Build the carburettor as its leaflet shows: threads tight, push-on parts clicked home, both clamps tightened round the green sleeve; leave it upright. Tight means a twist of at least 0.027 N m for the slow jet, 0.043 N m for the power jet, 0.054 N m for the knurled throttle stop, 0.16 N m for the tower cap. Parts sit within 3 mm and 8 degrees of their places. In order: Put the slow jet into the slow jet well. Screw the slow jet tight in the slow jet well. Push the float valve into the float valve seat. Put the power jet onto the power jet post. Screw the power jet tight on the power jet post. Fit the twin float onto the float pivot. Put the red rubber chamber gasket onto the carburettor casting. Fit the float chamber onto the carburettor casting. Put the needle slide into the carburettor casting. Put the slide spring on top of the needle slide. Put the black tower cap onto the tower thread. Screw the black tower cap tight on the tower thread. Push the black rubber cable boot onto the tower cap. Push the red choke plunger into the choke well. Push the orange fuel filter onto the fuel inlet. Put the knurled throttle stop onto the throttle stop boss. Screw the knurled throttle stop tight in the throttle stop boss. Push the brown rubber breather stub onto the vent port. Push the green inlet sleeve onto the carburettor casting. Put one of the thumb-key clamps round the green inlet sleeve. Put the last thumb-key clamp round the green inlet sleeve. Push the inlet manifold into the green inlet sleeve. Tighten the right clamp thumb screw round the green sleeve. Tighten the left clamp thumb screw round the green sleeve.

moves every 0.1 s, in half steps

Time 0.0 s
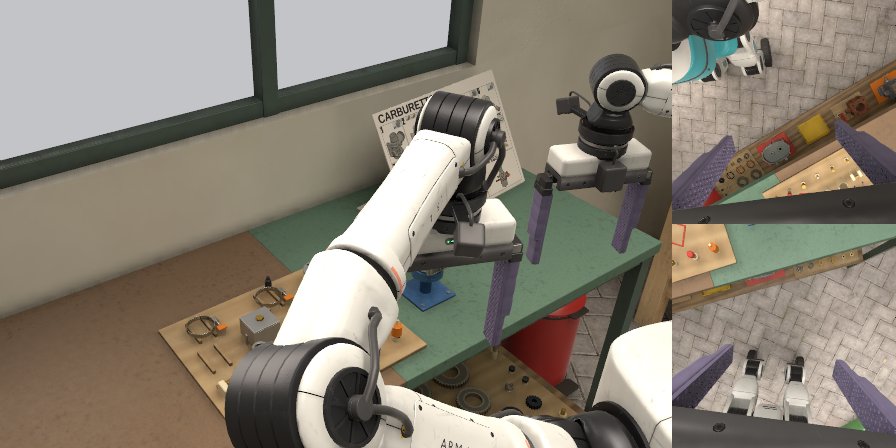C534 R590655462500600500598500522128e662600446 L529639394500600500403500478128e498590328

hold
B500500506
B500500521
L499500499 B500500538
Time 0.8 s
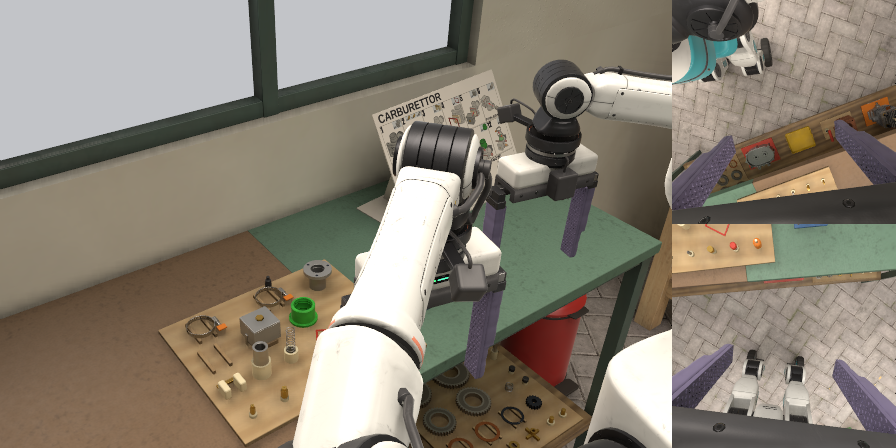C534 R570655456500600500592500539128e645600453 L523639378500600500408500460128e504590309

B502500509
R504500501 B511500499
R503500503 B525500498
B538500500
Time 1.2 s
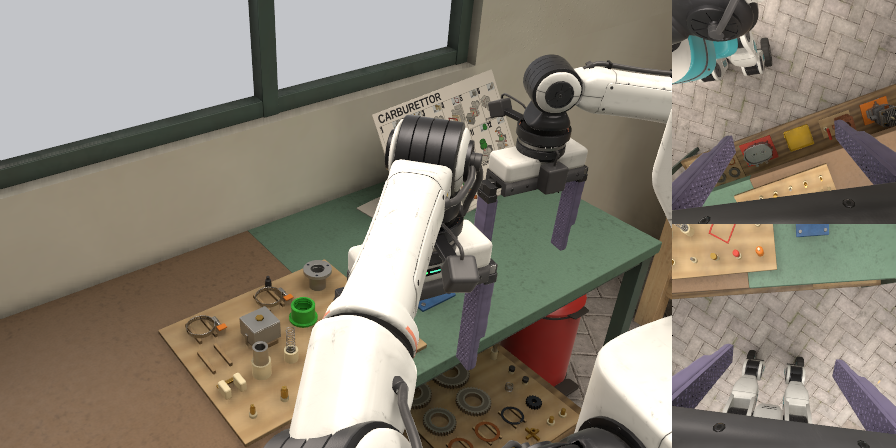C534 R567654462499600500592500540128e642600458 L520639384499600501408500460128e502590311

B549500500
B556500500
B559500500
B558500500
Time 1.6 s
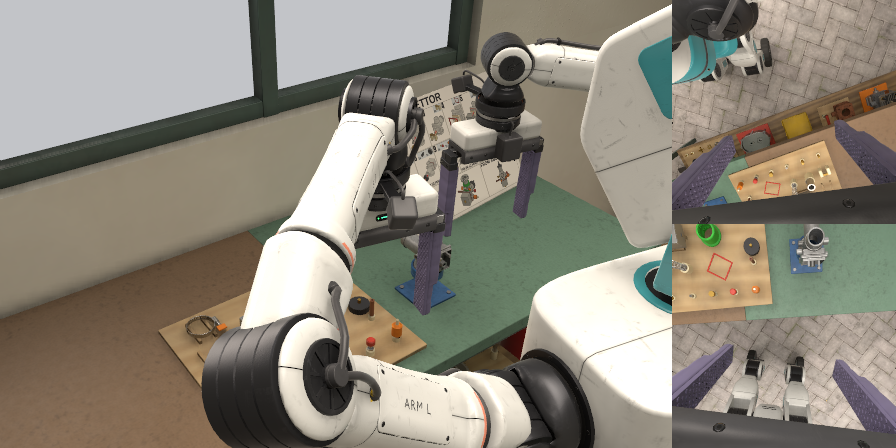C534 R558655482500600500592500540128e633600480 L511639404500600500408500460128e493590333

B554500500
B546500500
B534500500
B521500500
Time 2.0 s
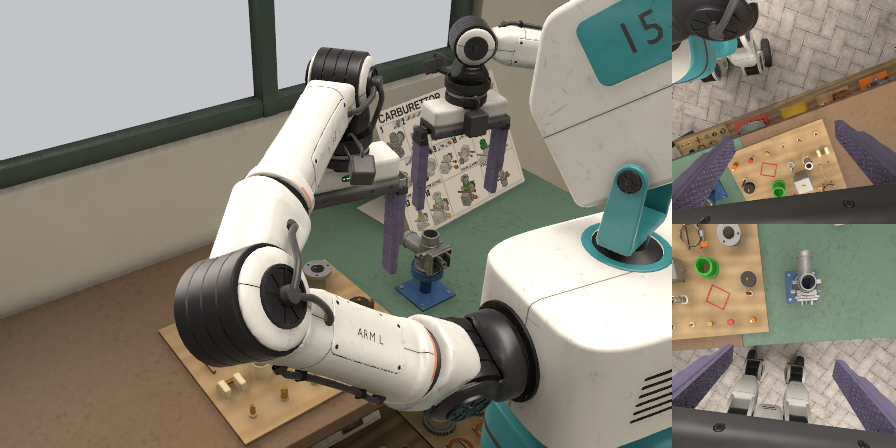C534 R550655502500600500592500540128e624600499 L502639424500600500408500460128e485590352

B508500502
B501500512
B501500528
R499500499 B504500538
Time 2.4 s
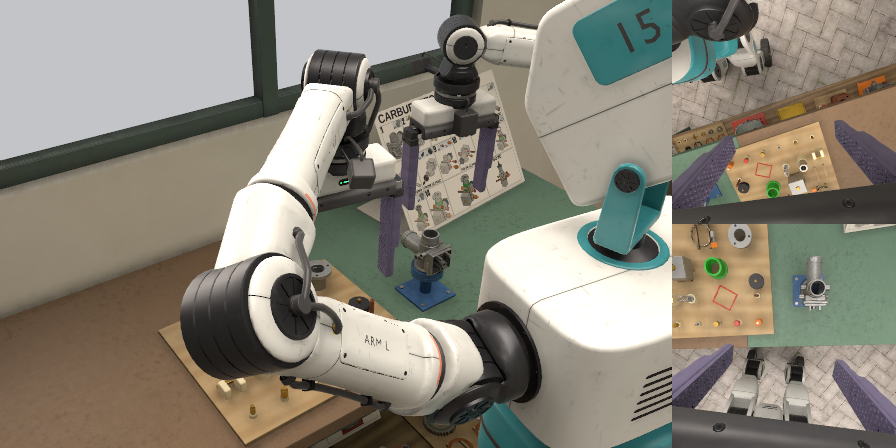C534 R545655501499600500590501543128e619600502 L501639421500600500410500456128e486590350

B505500536
B504500522
hold
hold
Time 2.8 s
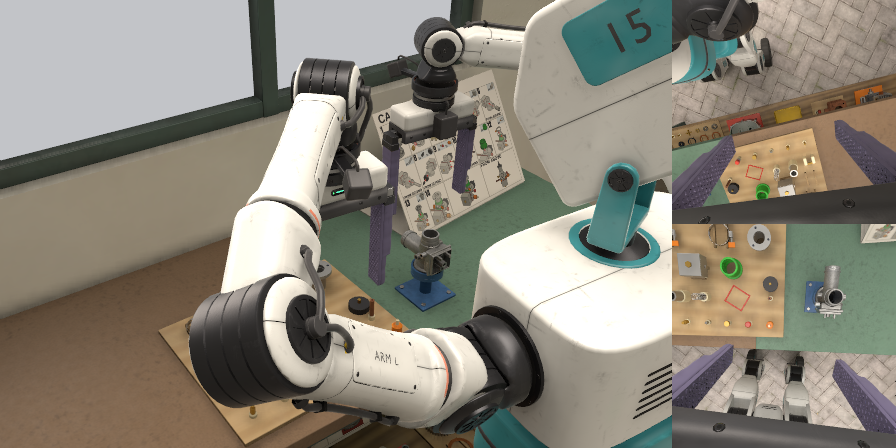C534 R537655499500600500587500550128e611600505 L499639416500600500414500450128e489590344

R501500501 L501500501
hold
hold
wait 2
R496500504501500501500
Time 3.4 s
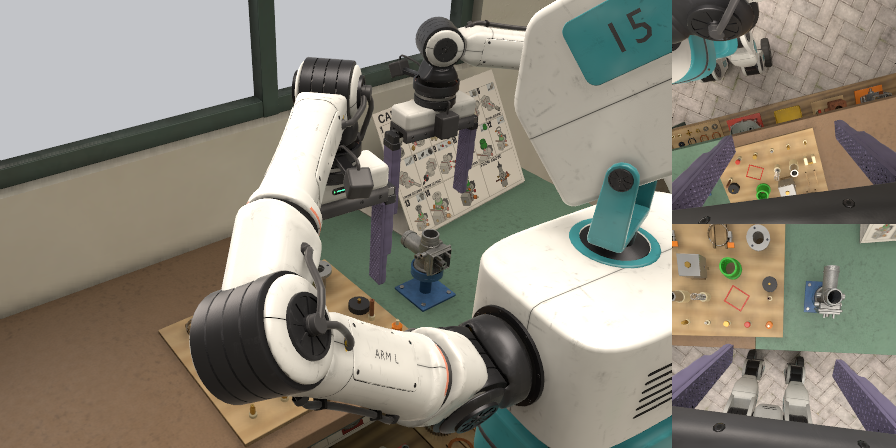C534 R537655499500600500587500550128e611600505 L499639416500600500413500450128e489590344

R490500510504500504500
R484502515505498509500
R478502521510498513500e508494500
R473500524512496516500e511490497
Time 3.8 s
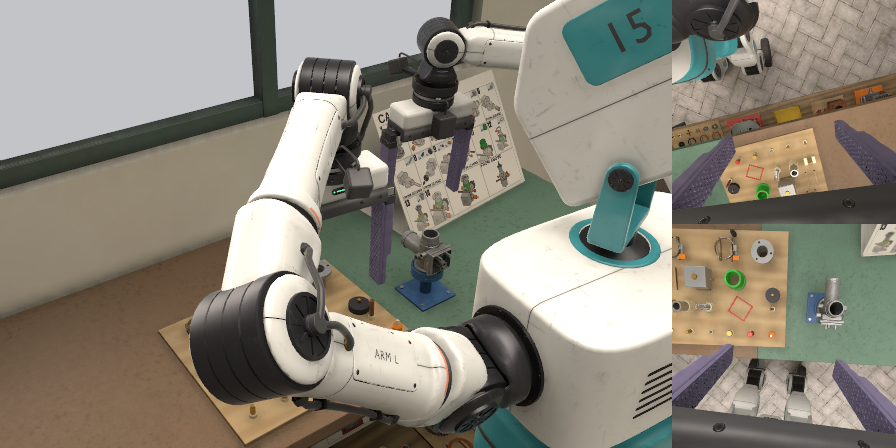C534 R534655503493600504586503550128e612600506 L499639416500600500414500450128e489590344

R467496529515494519500e511490497
R460494536517494520500e513492499
R455490540519492523500e514492500
R452484543522490526500e517490500
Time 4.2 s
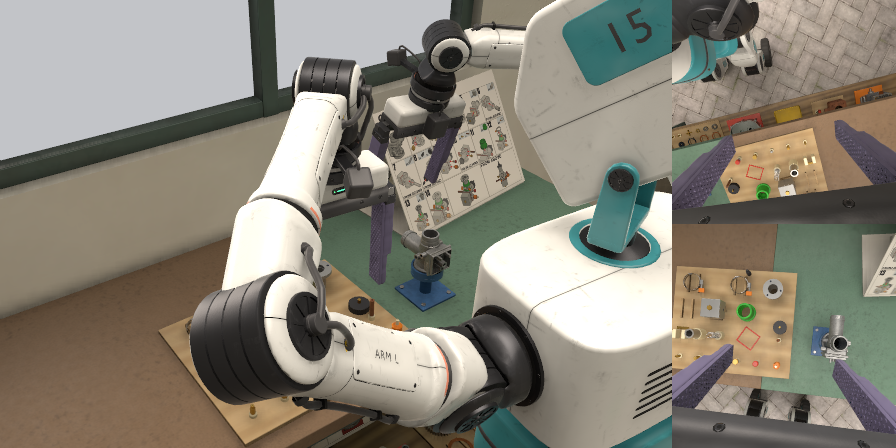C534 R525654510478596516582510556128e615598505 L499639416500600500414500450128e489590344

R450476546525488529500e521488499
R445468544529484530500e523488498
R444460543530480532500e523488498
R443452538533476532500e526488498
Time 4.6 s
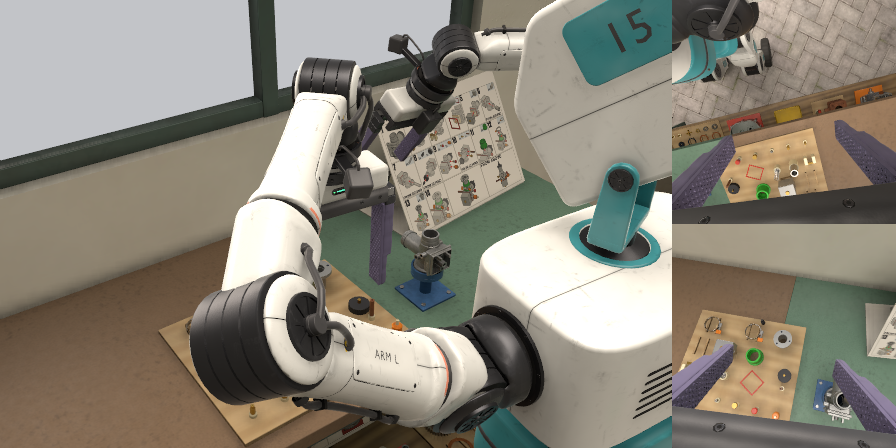C534 R515648518458586529574514566128e619595505 L499639416500600500414500450128e489590344

R443444530536472532500e527488499
R447436520538468533500e531486498
R452430508539464532500e533486496
R456428492540460531500e534488495
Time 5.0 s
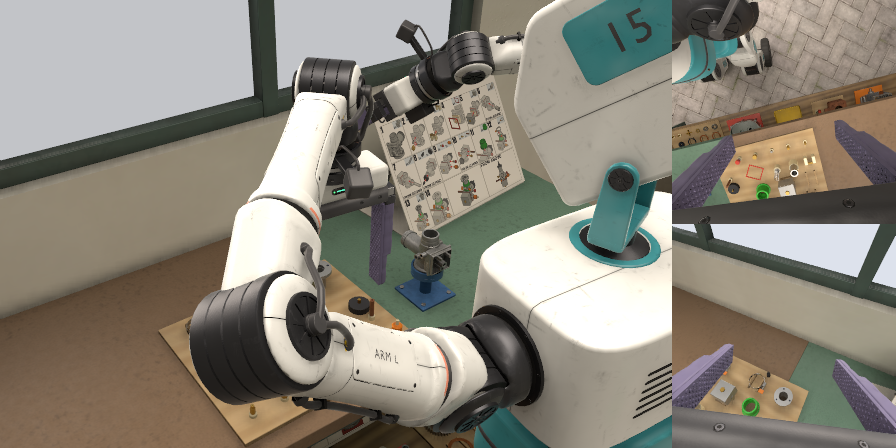C534 R502633524428559537550507586128e625593504 L499639416500600500414500450128e489590344

R464428474540456531500e535488496
R475432457542454529500e538488497
R487438440542450526500e541492497
R503446428538448525500e545498501
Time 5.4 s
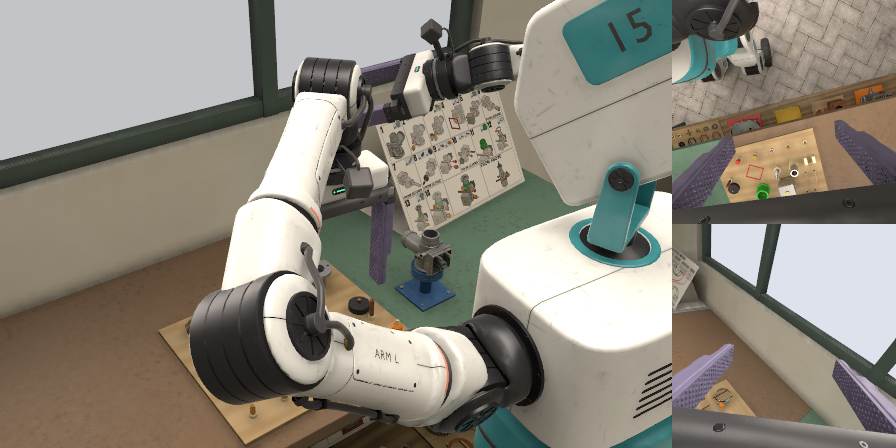C534 R496619515408531521517485597128e633590503 L499639416500600500414500450128e489590344

R523450425533446526500e554508507
R547456433526448527500
R572458450521450530500
R594460465515452533500e586556526
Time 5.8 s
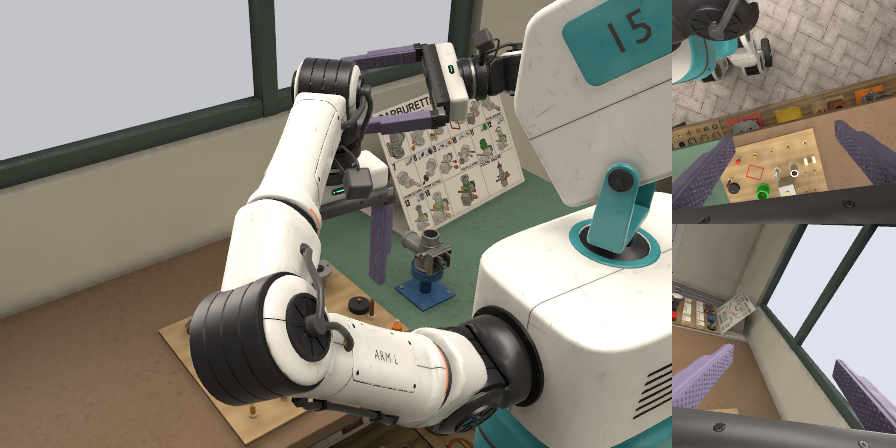C534 R506608501401510488485463592128e647594506 L499639416500600500414500450128e489590344

R607472467521454533500
R600494460543454531500
R570520449574454528500
R535548450596456525500
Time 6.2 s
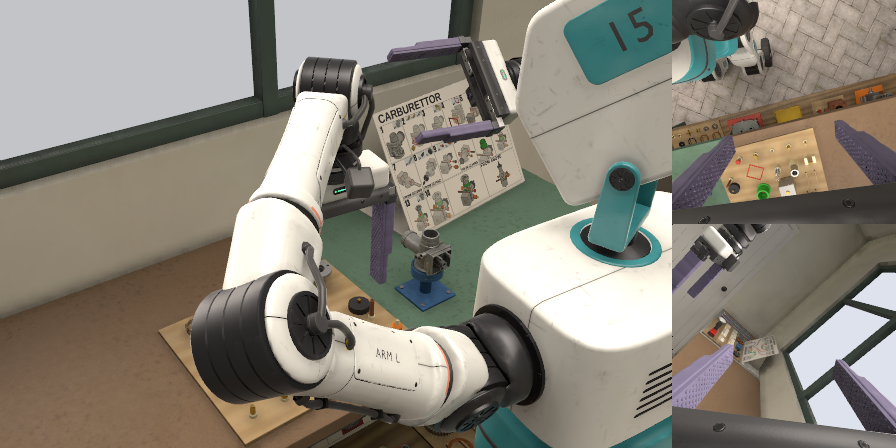C534 R527607491411499455468430564128e661605509 L499639416500600500414500450128e489590344

R512568458606456523500
R505582473607454522500
R506592489603452518500
R510596504596450513500
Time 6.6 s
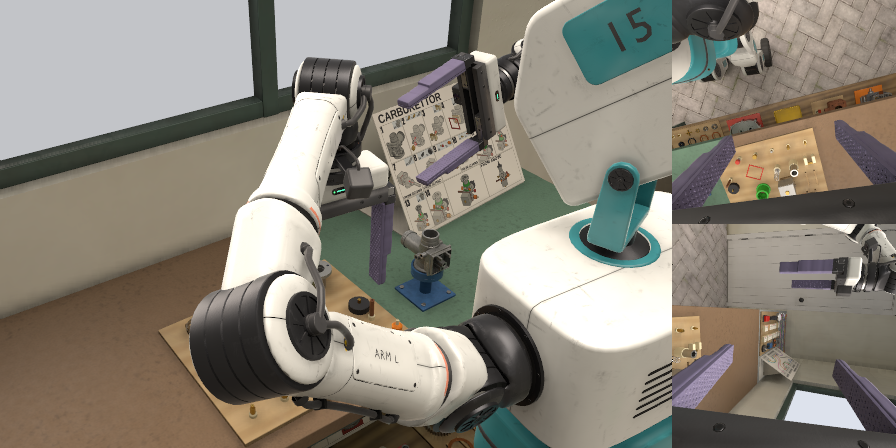C534 R529625485429531437475405482128e651603511 L499639416500600500414500450128e489590344

R515596522590450510500
R519590537585450505500
R522582549578448500500e450494500
R524574557571450496500e453498500
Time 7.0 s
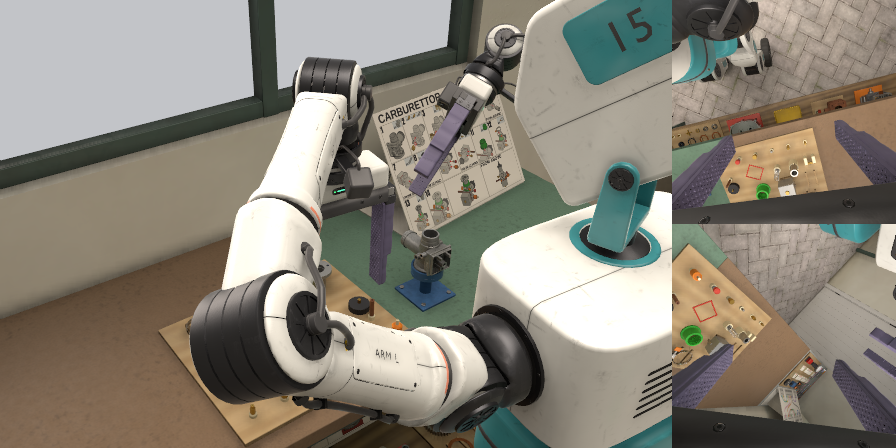C534 R533645492451568445500437422128e640601511 L499639416500600500414500450128e489590344

R526566564562452493500e455496496
R527552568557454490500e458494494
R528540570551458487500e461494494
R527530566546462484500e463496494
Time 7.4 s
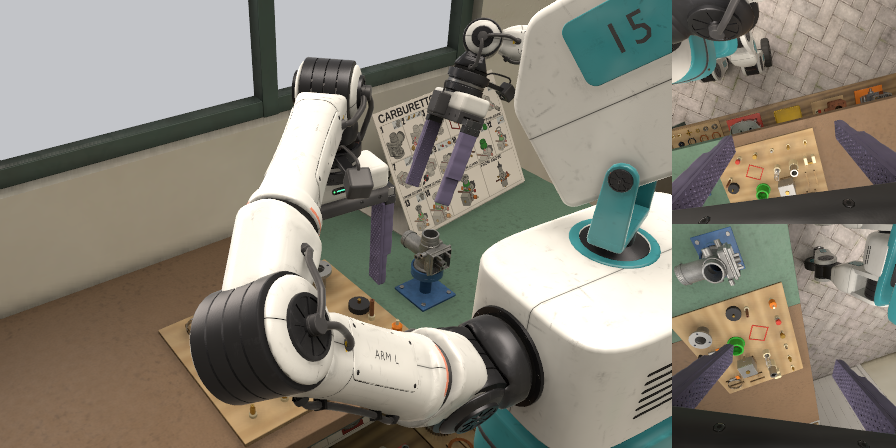C534 R539657508472590467529475408128e631600510 L499639416500600500414500450128e489590344

R526522561539466482500e466498494
R523516558534470484500e470498495
R520510553529474484500e475498494
R520504544523480486500e476496495
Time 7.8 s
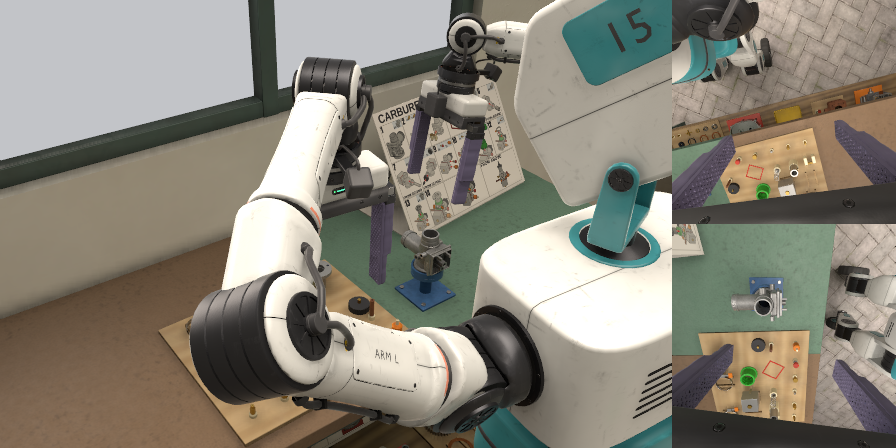C534 R545660521489599487549494413128e624600509 L499639416500600500414500450128e489590344

R516500537519484488500e482498495
R514498531516486488500e485500495
R509498521511488492500
R505498514509494495500
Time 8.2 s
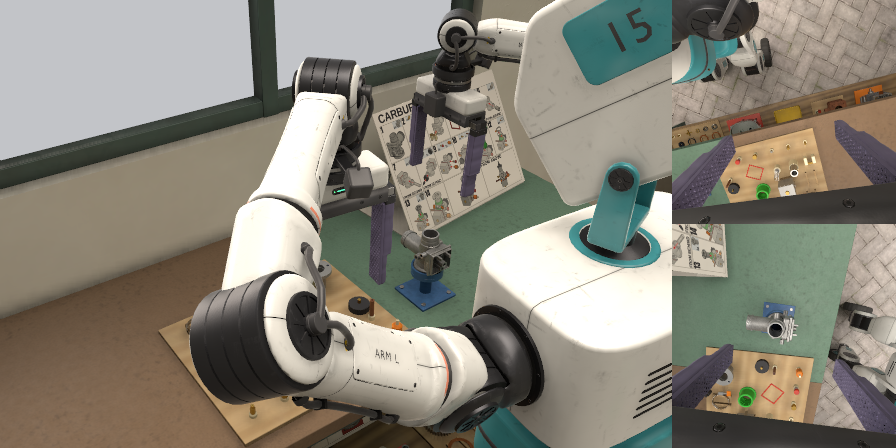C534 R548660527498600498558499419128e621600508 L499639416500600500414500450128e489590344

R504500507504498496500
hold
hold
hold
hold
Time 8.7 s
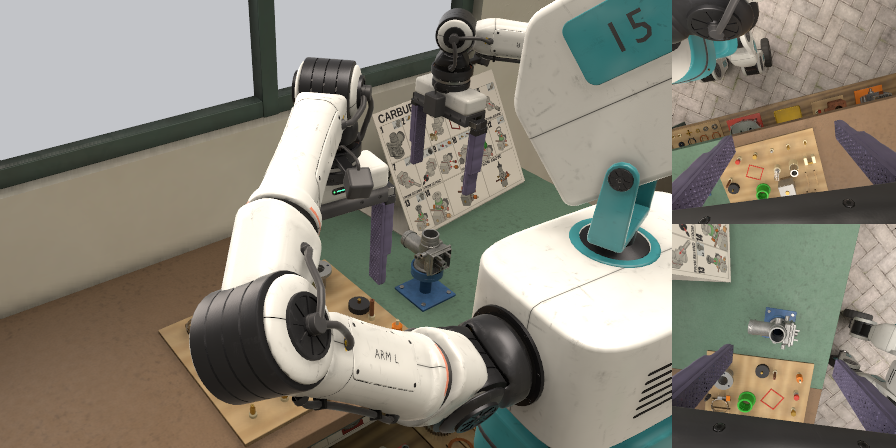C534 R548660528500600500559500419128e620600508 L499639416500600500414500450128e489590344

L496500501501496499500
L490498501506490497500
L484498501509484495500
L479498501511480492500
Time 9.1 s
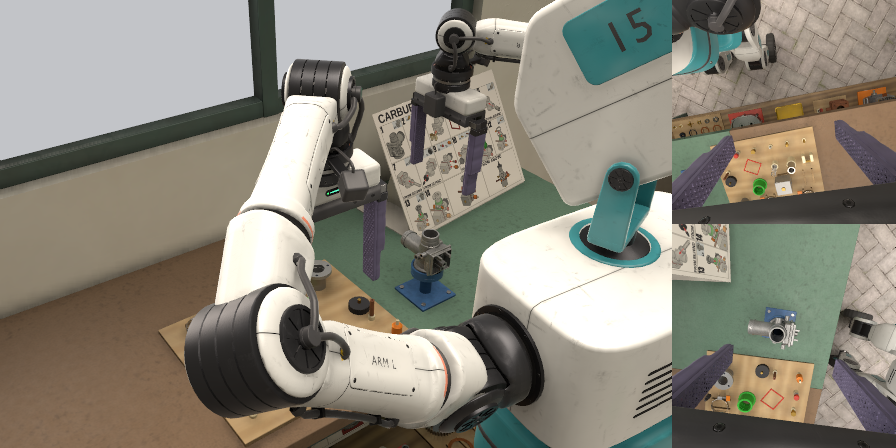C534 R548660528500600500559500419128e620600508 L497639417502600504417504444128e488593342

L473498504514474489500
L469498505514470486500
L465502506516466482500e469560482
L464506509516464479500e464572485
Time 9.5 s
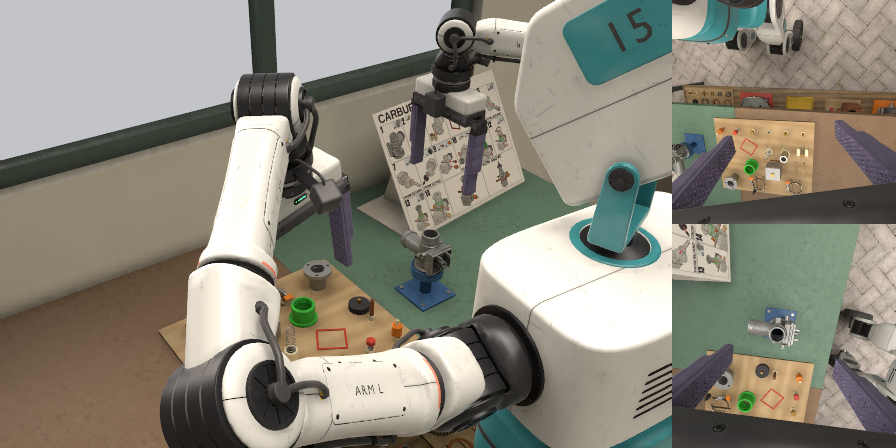C534 R548660528500600500559500419128e620600508 L490639418511598517433520428128e482604338

L463510513515462478500e462574492
L463516519513460473500e462576501
L464520529510462471500e459580512
L470524538508464468500e456582526
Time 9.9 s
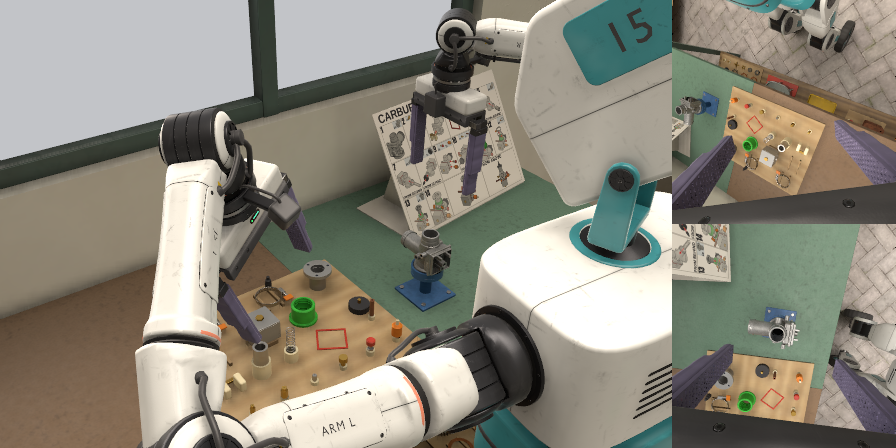C534 R548660528500600500559500419128e620600508 L482642422524592533463539416128e473622338

L475528546503466466500e454580542
L480532558498468466500e454572553
L489534569492472469500e456570570
Re499496499 L497534581488474470500e457560585
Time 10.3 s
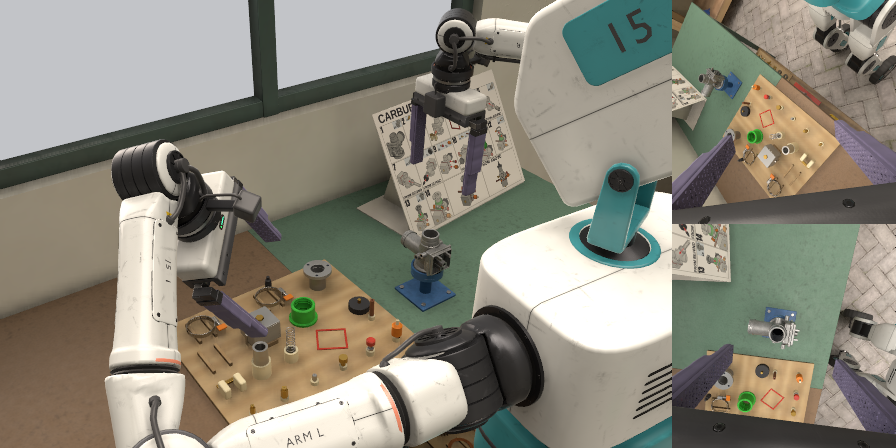C534 R548660528500600500559500419128e620600508 L478648432536584539493545411128e463638350

L505536589484476474500e463544594
L515534596481478480500e470528604
L525532601478478485500e478518607
L533528598476480492500e487506610
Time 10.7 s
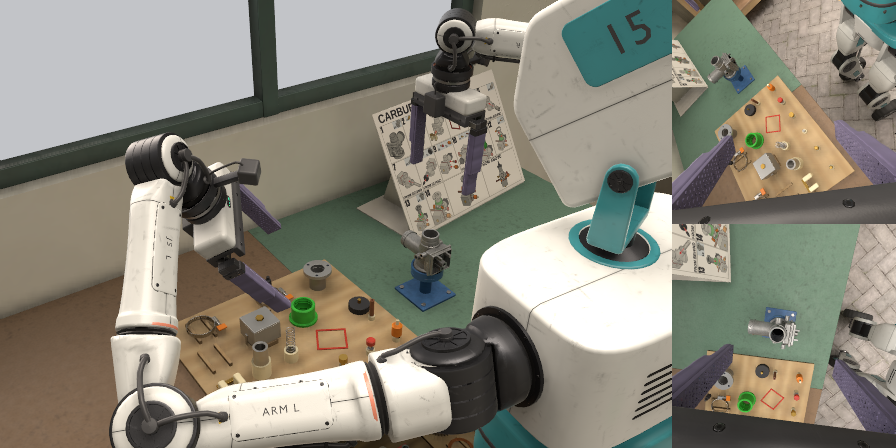C534 R548660528500600500559500419128e620600508 L481656456546582534519528406128e456646373

L539524596475480499500e494486609
L543520591476480507500e502476606
L542516584477480514500e509468602
L542514576478480518500e519460595
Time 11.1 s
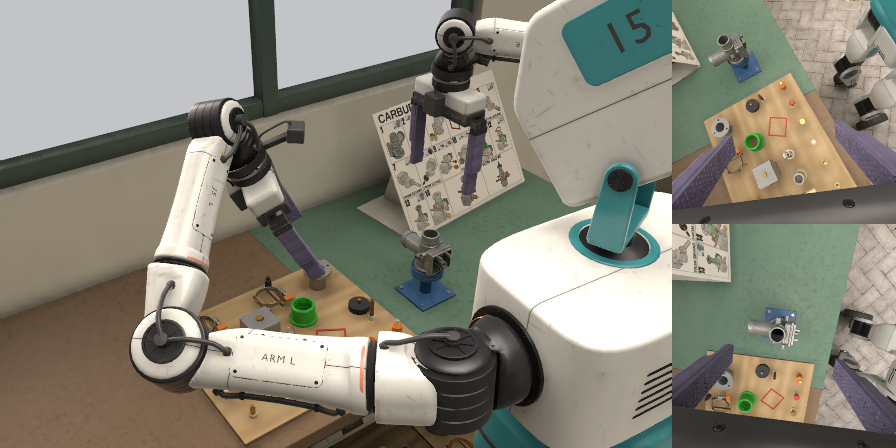C534 R548660528500600500559500419128e620599508 L490661476538590522532510406128e457641398

L538512569483478522500e524456585
L531508561487478524500e528452576
L526504553490480527500e531450564
L519500546494480528500e531452553
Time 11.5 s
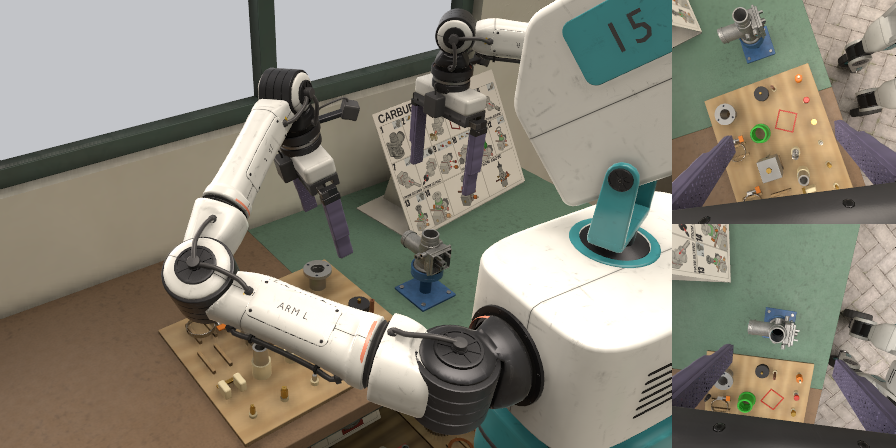C534 R548660528500600500559500419128e620600508 L497663490518597515545505411128e463630416

L513496540497482525500e532454544
L511496534498484524500e530462537
L507496527501486521500e528468532
L504494521501488518500e522474520
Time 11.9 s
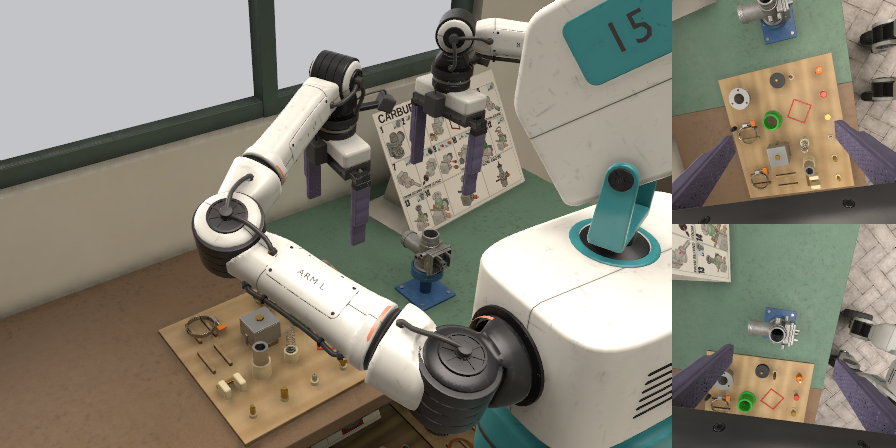C534 R548660528500600500559500419128e620599508 L500663497498599514555513417128e470622425

L501494516501490513500e518478516
L501496510501494507500
L501498504501498504500
R500500500
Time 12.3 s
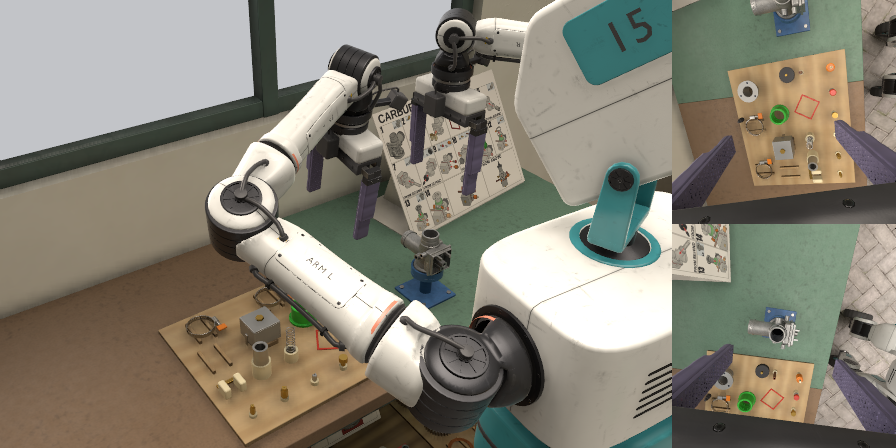C534 R548660528500600500559500419128e620599508 L500662500490598514558517421128e473618428

L500500500
hold
hold
R499520501 L490516484500498500460
R497542506500500500460 L479532467499498499460
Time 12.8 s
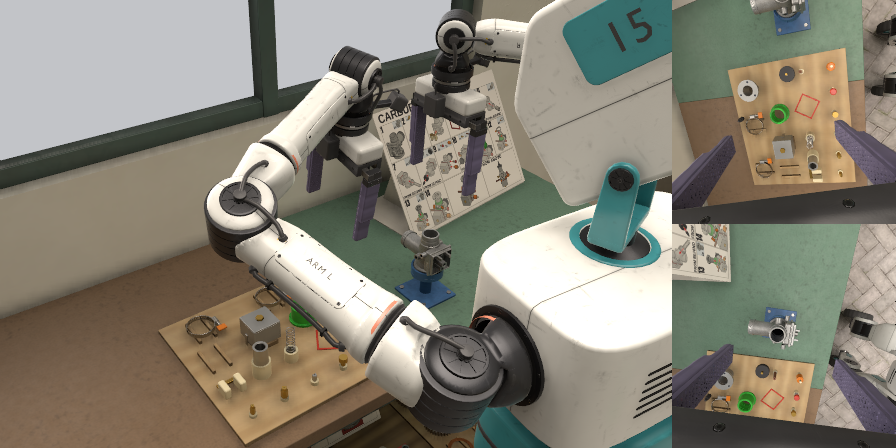C534 R548662528500600500559500419128e620600508 L499663498489598514559518421128e472619426

R493562513500500500460 L470548454500496497460
R493574515500500500460 L464556443499492496500
R494580511500500500460 L465560434497490497500
R497574506501502501460 L465560431496488496500
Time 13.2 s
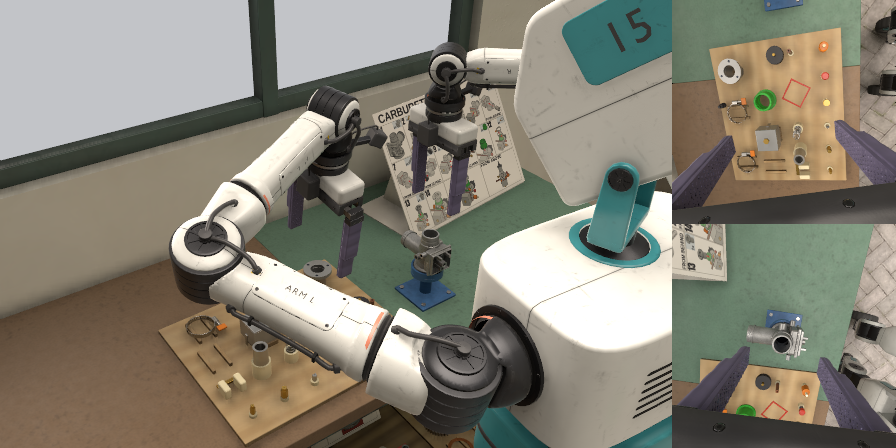C534 R547677531501600500559500419080e619607512 L492675486491599513563516424128e463626414

R499558504501502501470 L467558429494484494500
R500540500 L466554424494480494460
R500520500 L461546421496476493460
L456540420495474491460
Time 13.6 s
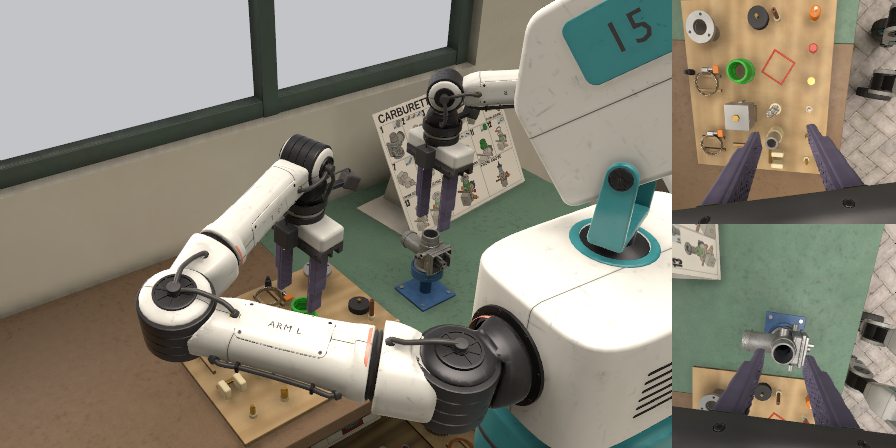C534 R547687531500600500558500419050e619611514 L484686470494599510574511434049e457633397

L452536421492472491473
L448538425490472493500
L448548434492474494500
L452560444493476496500
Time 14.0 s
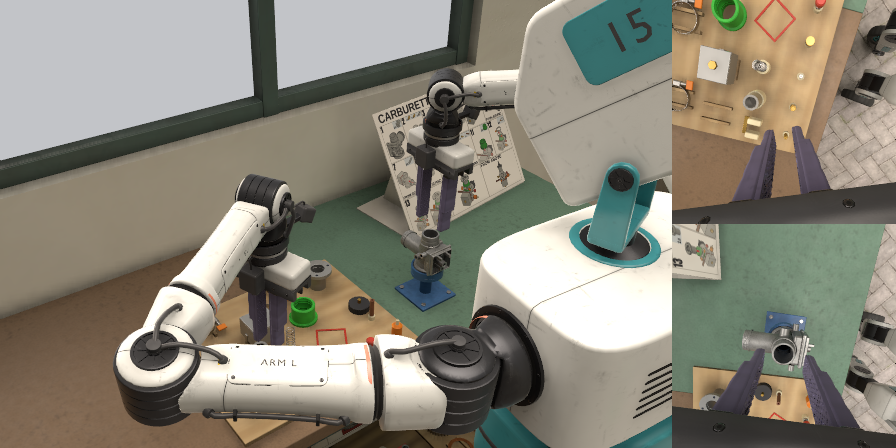C534 R546687531500600500558500419050e619611514 L473696453498600503587503451022e455638379

L463572461494482497500
L475578474497486497500e502512473
L486564486499490499500
L494544494
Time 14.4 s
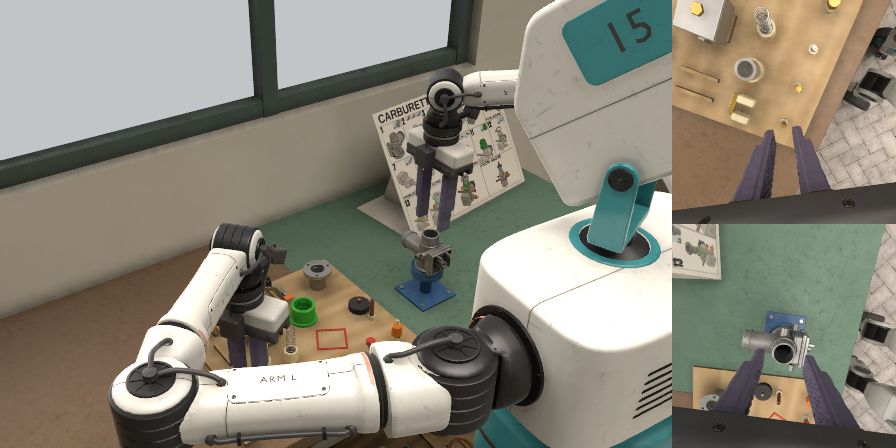C534 R546687531500600500558500419050e619611514 L467711447501600500592500461022e456641372

L500524500
hold
L500500500
hold
R500504500 L500502500
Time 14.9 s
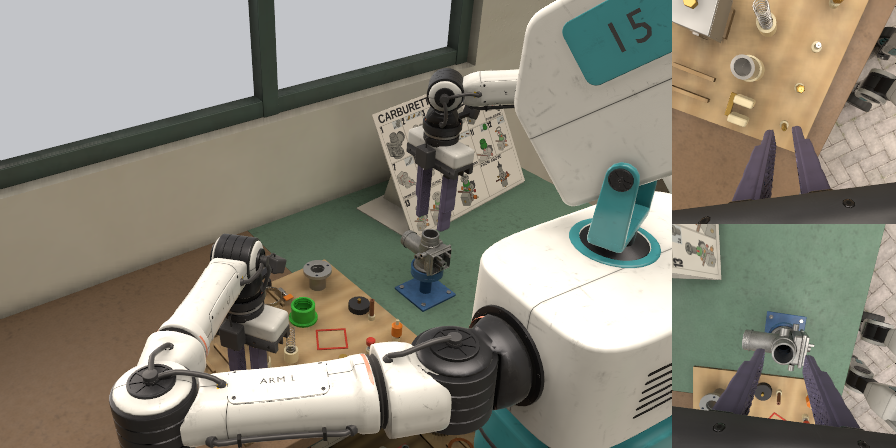C534 R546687531500600500558500419050e619611514 L467714447500600500592500461022e456642372

R499518499 L500516500
R499532499 L500530500499500501500
R500540500 L500536500
R499540501499500501500 L501538499
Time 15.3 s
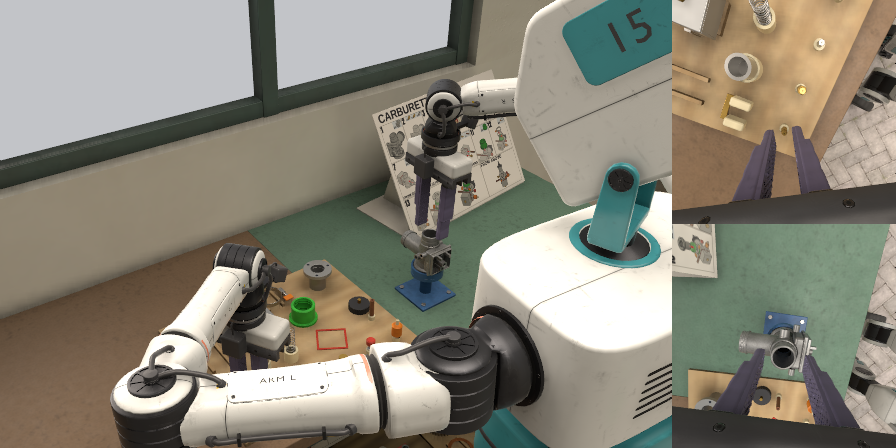C534 R546693531500600500558500419050e619613515 L467720447500600500592500461022e456644373

R500532500 L501530499
R500524500 L499520499
R500512500 L499510501
L500504500
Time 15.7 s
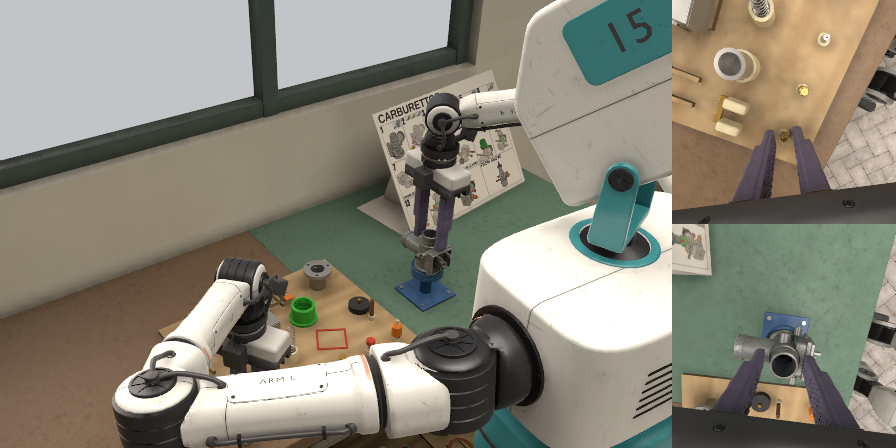C534 R546698531499600500558500419050e619616515 L467725446500600500592500461022e456645373

hold
R500500500500500500460 L500500500500500500478
R500500500500500500460 L500500500
R500500500500500500460
hold
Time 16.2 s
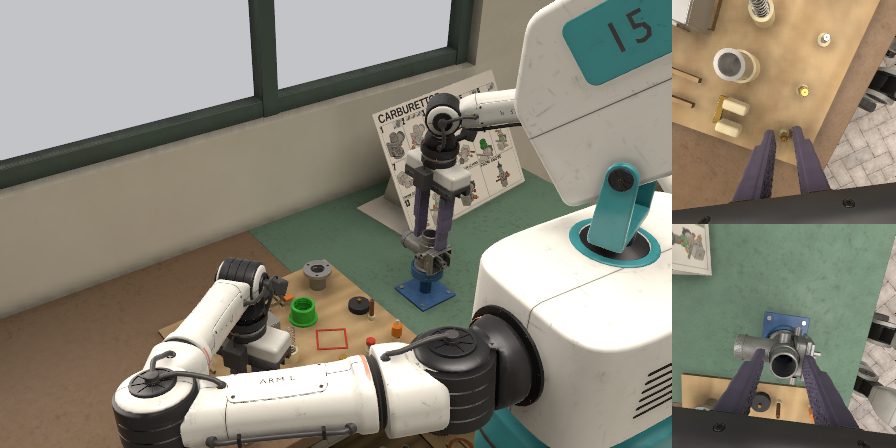C534 R546698531499600500558500419039e619616515 L467725446500600500592500461014e456645373

R500500500500500500461
hold
hold
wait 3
R500498500500514500500 L500480503504498499500
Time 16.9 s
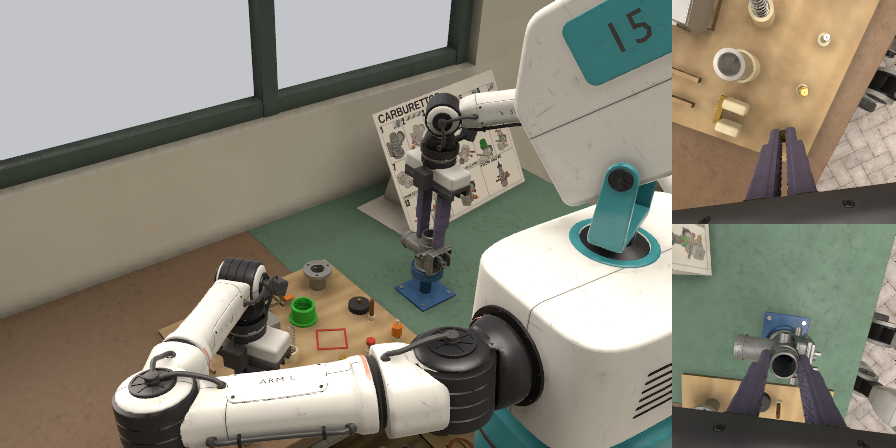C534 R546698531499600500558500419035e619616515 L467725446500600500592500461007e456645373

R500498500500532500500 L504462510511494497500
R500496500500548500500 L518454530526488495500
R500496500500558500500e493484493 L533456552537484492500
R500496500500564500500 L548466567543482490500
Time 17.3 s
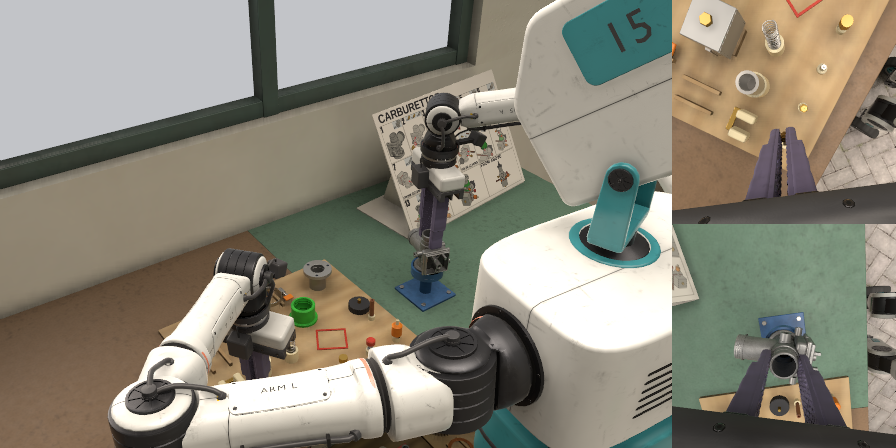C534 R546698531500600500527500404035e618614515 L471716453502598518595503469007e457643367

R500498500500562500500 L561476578546480487500
R500500500500550500500 L569484581546480487500
R500500500500538500500 L575488581544482485500
R500500500500522500500 L579492577543486484500e497510514
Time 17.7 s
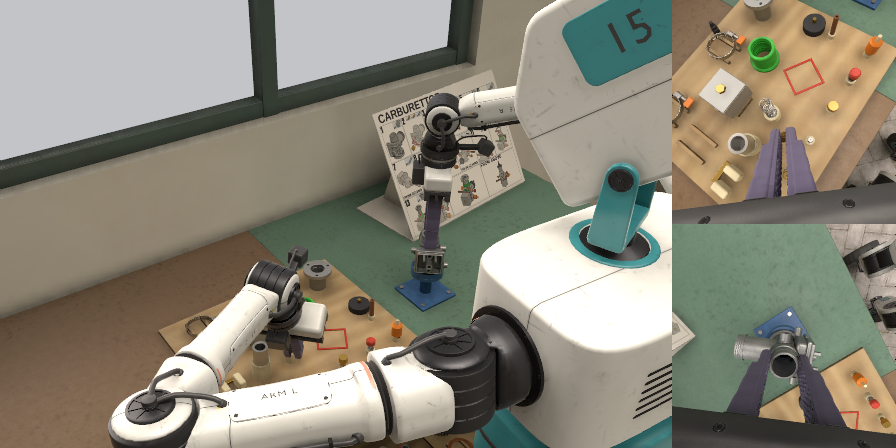C534 R546698531499600500488500401035e617613514 L485712470506587549599502485007e457645366

L581494572541486482500
L583494570540486481500
L584498561537488481500
L561498544529494486500
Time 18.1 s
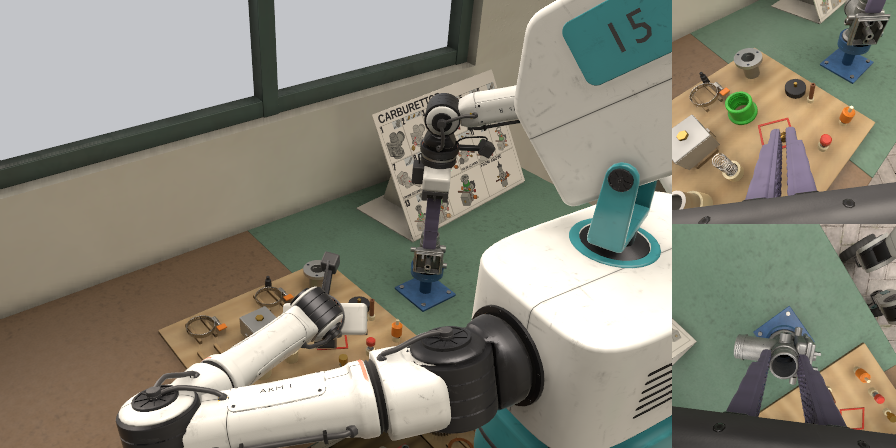C534 R546698531499600500485500401035e617612514 L503711485510567573599491494007e457652373

L536498523517496492500
L524500516511498495500
L522502515510498496500
L522500515509498495500
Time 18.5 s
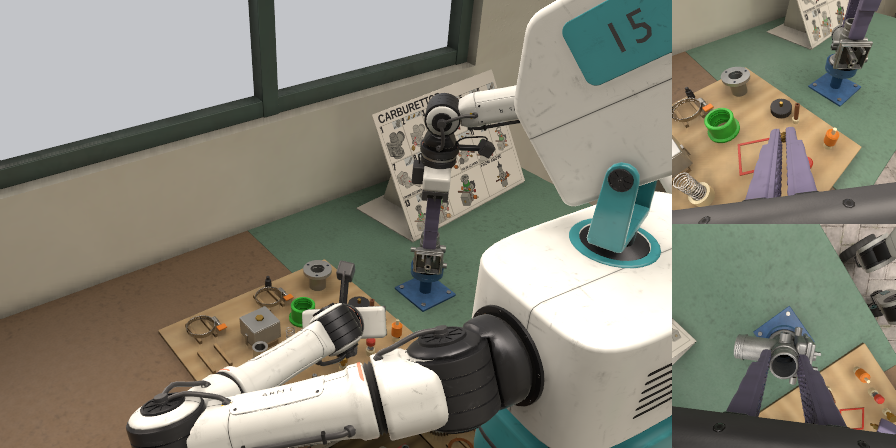C534 R546698531499600500485500401035e617612514 L510711490512559580599487495007e458658376

L522498515509498495500
L527498516510498496500e514552503
L525500515510498496500e531586486
L525500515511498495500e549606475
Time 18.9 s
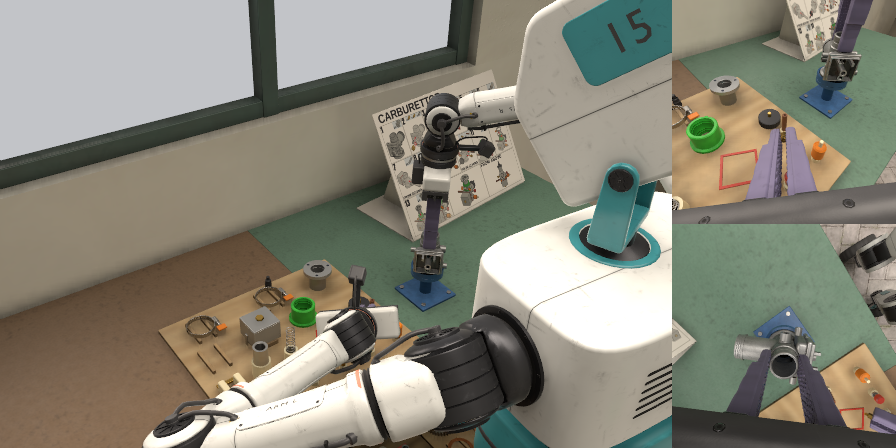C534 R546698531499600500485500401035e617612514 L515710493513553584599484495007e461670377

L525498515511496495500e561612472
L522498515511496495500e577612473
L522500515511496495500e587602475
L522502515511496495500e595592478
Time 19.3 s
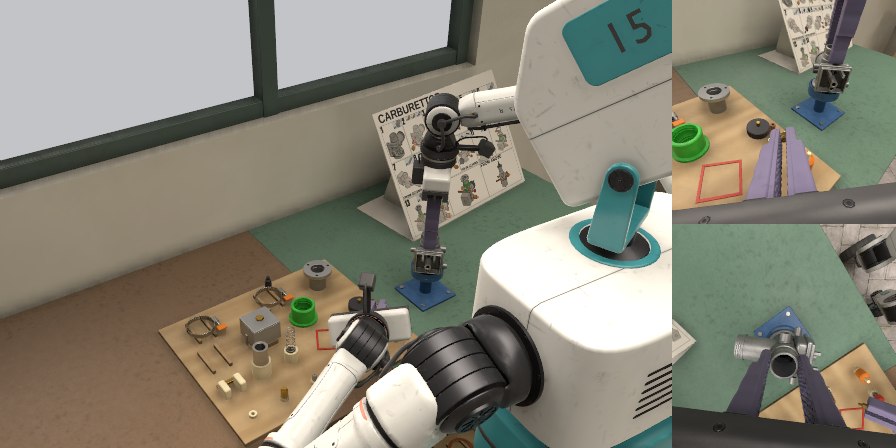C534 R546698531499600500485500401035e617612514 L521710497514545588598479495007e477693371

L525500515511496495500e599580482
L529500516513496490500e611576485
L545498526520496486500e649578487
L560498537527496485500e670566492
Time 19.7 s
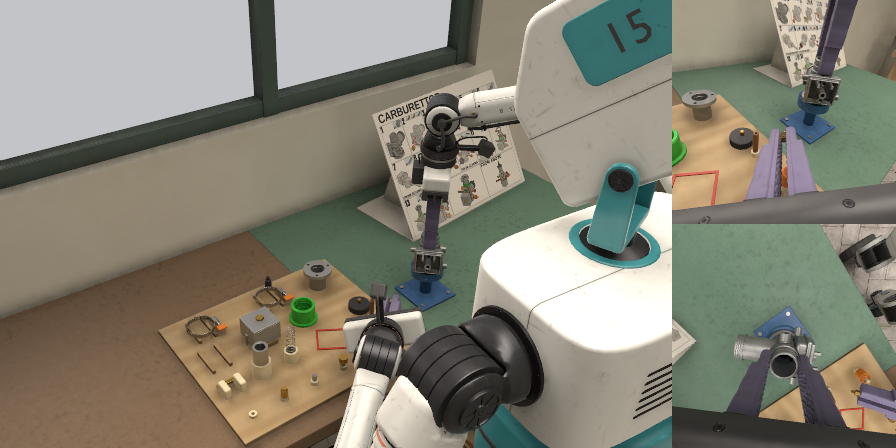C534 R546698531499600500485500401035e617612514 L526710500514536592596474495007e503710368

L567496544533494482500e654542499
L570494552537496478500e620524512
L557494551534498478500e574512526
L532494544524498485500e530506532
